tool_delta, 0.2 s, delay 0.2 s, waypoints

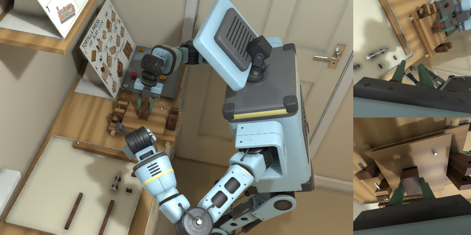R -3 1277 1318, -8 98 -20, 98 4 -17, 39. L -9 1187 1021, 3 82 57, 75 -39 53, 34. Base. Camera 1380, 7 71 70, 99 -10 0

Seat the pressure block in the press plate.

R499502515510508497490 L500500500 B500500500
